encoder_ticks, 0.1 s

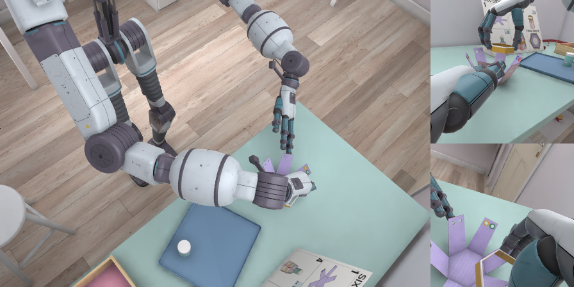R joints 54 10 -38 69 58 -73 -34, 762 66 904, -8 5 -100, 41 91 1, 70, tips 22 12 153, 30 102 155, 5 102 154. L joints 6 37 -8 101 84 -54 -12, 537 228 833, -13 -63 -77, -93 35 -13, 35, tips 72 -128 92, 38 -177 120, 6 -190 126. Torso joints 562. Base. Camera 853 -400 1932, -31 35 -88, 68 73 6
2659,2158,1613,2833,2712,1216,1660,70,22,12,153,30,102,155,5,102,154,2119,2474,1959,3195,3001,1429,1909,35,72,-128,92,38,-177,120,6,-190,126,562,0,0,2048

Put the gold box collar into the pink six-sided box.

2656,2156,1616,2825,2718,1219,1654,55,23,29,152,30,91,154,6,97,153,2124,2474,1956,3192,3003,1424,1906,35,72,-128,92,38,-177,120,6,-189,126,562,0,0,2048
